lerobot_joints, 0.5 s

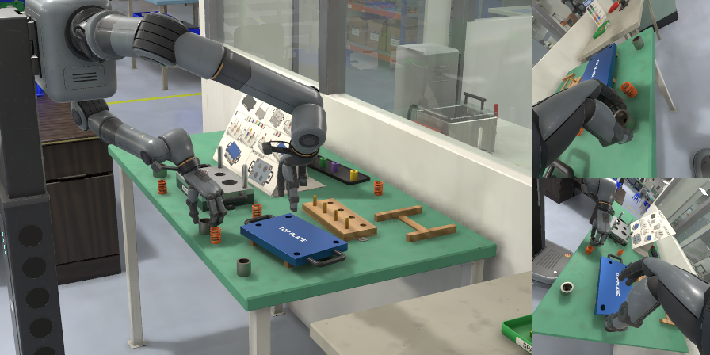R joints 27 98 -54 86 144 -63 -100, 415 -501 194, -1 0 -100, 26 97 0, 75, tips 17 1 124, 28 92 125, 6 92 124, -13 40 66. L joints 10 7 -72 91 -2 -52 22, 323 -181 33, -1 0 -100, -54 84 0, 36, tips 17 -19 124, 26 -72 125, 6 -72 125, -13 -40 67. Torso joints 821. Base. Camera -330 -2001 828, 39 86 -33, 91 -42 -1
{"right_j1.pos": 26.5, "right_j2.pos": 97.7, "right_j3.pos": -54.1, "right_j4.pos": 86.0, "right_j5.pos": 143.9, "right_j6.pos": -63.0, "right_j7.pos": -99.7, "right_grip.pos": 78, "right_thumb_x.pos": 17.2, "right_thumb_y.pos": 1.1, "right_thumb_z.pos": 123.6, "right_index_x.pos": 27.7, "right_index_y.pos": 92.1, "right_index_z.pos": 124.8, "right_middle_x.pos": 5.6, "right_middle_y.pos": 92.3, "right_middle_z.pos": 124.4, "right_ring_x.pos": -13.1, "right_ring_y.pos": 40.5, "right_ring_z.pos": 66.3, "left_j1.pos": 9.5, "left_j2.pos": 6.6, "left_j3.pos": -72.3, "left_j4.pos": 91.2, "left_j5.pos": -1.6, "left_j6.pos": -52.4, "left_j7.pos": 22.2, "left_grip.pos": 38, "left_thumb_x.pos": 16.6, "left_thumb_y.pos": -19.2, "left_thumb_z.pos": 123.6, "left_index_x.pos": 25.8, "left_index_y.pos": -72.2, "left_index_z.pos": 124.9, "left_middle_x.pos": 5.6, "left_middle_y.pos": -72.0, "left_middle_z.pos": 124.6, "left_ring_x.pos": -13.1, "left_ring_y.pos": -40.0, "left_ring_z.pos": 66.7, "t1.pos": 820.8, "forward.pos": 0.0, "left.pos": 0.0, "turn_left.pos": 0.0}

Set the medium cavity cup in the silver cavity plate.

{"right_j1.pos": 26.5, "right_j2.pos": 97.8, "right_j3.pos": -54.1, "right_j4.pos": 86.0, "right_j5.pos": 143.9, "right_j6.pos": -63.0, "right_j7.pos": -99.6, "right_grip.pos": 78, "right_thumb_x.pos": 17.3, "right_thumb_y.pos": 1.1, "right_thumb_z.pos": 123.6, "right_index_x.pos": 27.3, "right_index_y.pos": 92.0, "right_index_z.pos": 124.8, "right_middle_x.pos": 5.6, "right_middle_y.pos": 92.6, "right_middle_z.pos": 124.4, "right_ring_x.pos": -13.3, "right_ring_y.pos": 40.4, "right_ring_z.pos": 65.7, "left_j1.pos": 9.5, "left_j2.pos": 6.7, "left_j3.pos": -72.3, "left_j4.pos": 91.2, "left_j5.pos": -1.7, "left_j6.pos": -52.4, "left_j7.pos": 22.2, "left_grip.pos": 16, "left_thumb_x.pos": 18.0, "left_thumb_y.pos": -40.0, "left_thumb_z.pos": 119.3, "left_index_x.pos": 25.0, "left_index_y.pos": -61.0, "left_index_z.pos": 122.7, "left_middle_x.pos": 5.6, "left_middle_y.pos": -62.0, "left_middle_z.pos": 121.9, "left_ring_x.pos": -13.1, "left_ring_y.pos": -40.0, "left_ring_z.pos": 64.2, "t1.pos": 820.8, "forward.pos": 0.0, "left.pos": 0.0, "turn_left.pos": 0.0}
